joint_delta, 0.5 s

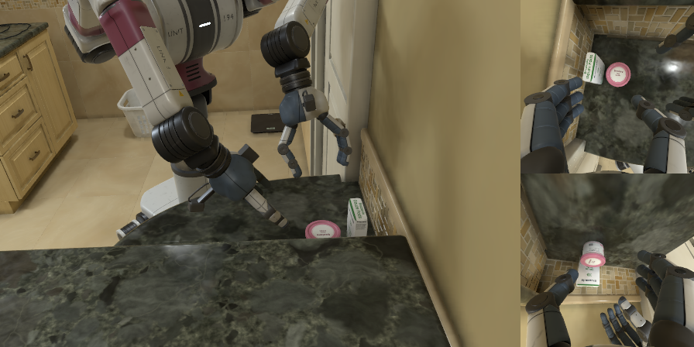R joints 131 14 -4 90 -133 43 -30, 600 -223 125, 21 56 -81, -94 34 0, 88, tips 0 -54 145, 23 52 147, 0 52 146, -23 52 146. L joints 113 -3 63 76 -89 -55 130, 627 -106 174, 47 -13 -87, -61 -76 -22, 73, tips 0 46 145, 23 -44 147, 0 -44 147, -23 -44 147. Torso joints 256. Camera 1075 -673 626, -62 56 -55, 70 71 -6

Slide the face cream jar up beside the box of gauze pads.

done
